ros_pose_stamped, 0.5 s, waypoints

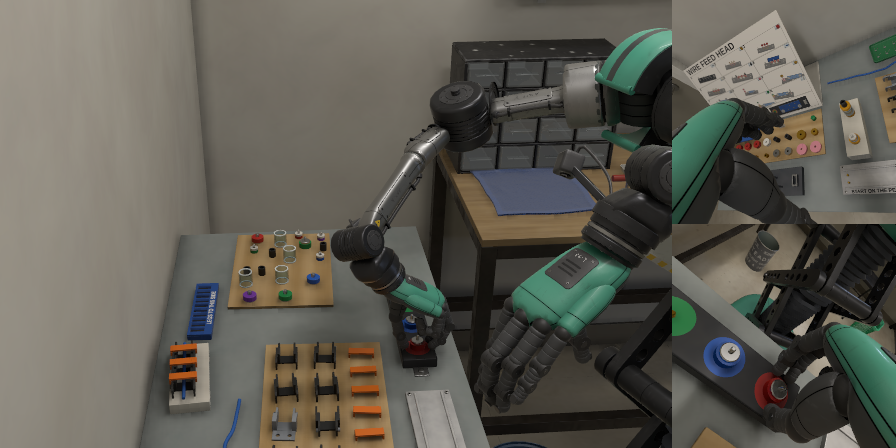R 425 -239 34, 1 2 -100, -96 29 -1, 29, tips 15 25 124, 23 69 125, 6 69 126, -10 41 65, -22 39 58. L 565 192 321, 0 0 -100, -100 0 0, 96, tips 15 12 123, 21 -106 124, 4 -106 125, -13 -107 122, -28 -104 102. Base. Camera 1029 693 827, -39 -79 -47, -90 44 0
right_pose: {position: {x: 0.4245, y: -0.2394, z: 0.0339}, orientation: {x: -0.597, y: 0.802, z: 0.003, w: 0.009}}
right_gripper: {position: 0.0291}
right_thumb: {thumb_x: 0.0152, thumb_y: 0.0250, thumb_z: 0.1243}
right_index: {index_x: 0.0235, index_y: 0.0691, index_z: 0.1254}
right_middle: {middle_x: 0.0058, middle_y: 0.0691, middle_z: 0.1256}
right_ring: {ring_x: -0.0100, ring_y: 0.0408, ring_z: 0.0652}
right_little: {little_x: -0.0216, little_y: 0.0392, little_z: 0.0584}
left_pose: {position: {x: 0.5646, y: 0.1916, z: 0.3213}, orientation: {x: 0.707, y: -0.707, z: 0.000, w: 0.001}}
left_gripper: {position: 0.0960}
left_thumb: {thumb_x: 0.0151, thumb_y: 0.0120, thumb_z: 0.1231}
left_index: {index_x: 0.0211, index_y: -0.1057, index_z: 0.1242}
left_middle: {middle_x: 0.0040, middle_y: -0.1062, middle_z: 0.1253}
left_ring: {ring_x: -0.0125, ring_y: -0.1069, ring_z: 0.1215}
left_little: {little_x: -0.0281, little_y: -0.1044, little_z: 0.1022}
base: {forward: 0.0000, left: 0.0000, turn_left: 0.000}

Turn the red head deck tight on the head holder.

right_pose: {position: {x: 0.4242, y: -0.2391, z: 0.0343}, orientation: {x: -0.935, y: 0.353, z: -0.002, w: 0.001}}
right_gripper: {position: 0.0294}
right_thumb: {thumb_x: 0.0154, thumb_y: 0.0251, thumb_z: 0.1243}
right_index: {index_x: 0.0234, index_y: 0.0692, index_z: 0.1253}
right_middle: {middle_x: 0.0058, middle_y: 0.0692, middle_z: 0.1255}
right_little: {little_x: -0.0208, little_y: 0.0393, little_z: 0.0596}
left_pose: {position: {x: 0.5644, y: 0.1915, z: 0.3214}, orientation: {x: 0.707, y: -0.707, z: 0.000, w: 0.001}}
base: {forward: 0.0001, left: -0.0001, turn_left: 0.000}
